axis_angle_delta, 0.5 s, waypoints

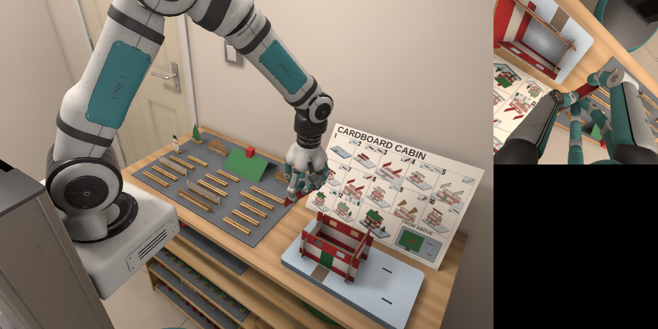R 483 -253 1003, 1 1 -100, 36 93 1, 2, tips 0 -6 146, 41 -13 147, 6 8 146, -6 8 145, -41 -13 147. Base. Camera -161 -499 1577, 67 45 -59, 55 -84 -1

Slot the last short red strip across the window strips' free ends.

position: -1.3 -5.9 -4.1; rotation: -0.01 0.00 1.00 16.0; gripper: 0.0; thumb: 0.0 1.0 -0.6; index: 0.0 0.0 0.0; middle: -0.5 -0.6 -0.4; ring: 0.7 -0.9 -0.7; little: 0.0 0.0 0.0
base: 0.0 0.0 0.0
